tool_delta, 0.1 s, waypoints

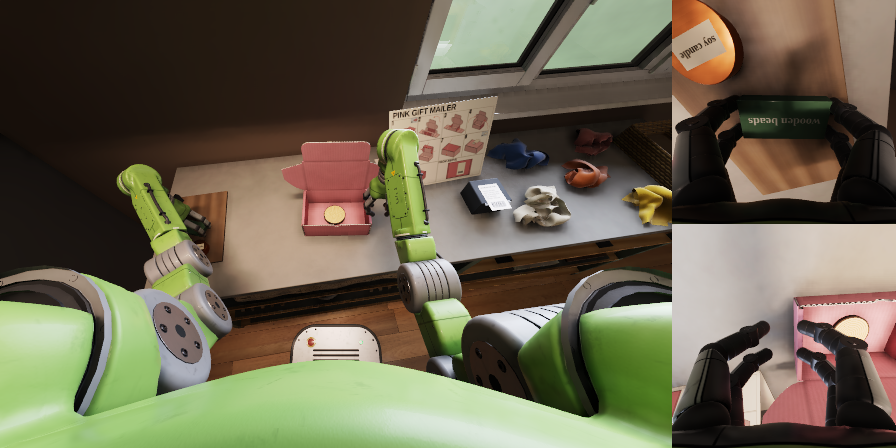R 143 612 408, 0 100 0, -100 0 1, 30, tips 19 -23 146, 18 23 146, -18 23 146, -18 -23 146. L -529 720 399, 0 100 0, -98 0 22, 93, tips 18 55 147, 18 -54 147, -18 -54 147, -18 55 147. Base. Head 0 60. Camera 744, 0 87 50, 100 0 0

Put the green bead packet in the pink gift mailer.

R500501500500500499501t500500500i500500500m500500500r500500500 L500500499500500500484t500474499i500541496m500539496r500459496 B500500500 E504499
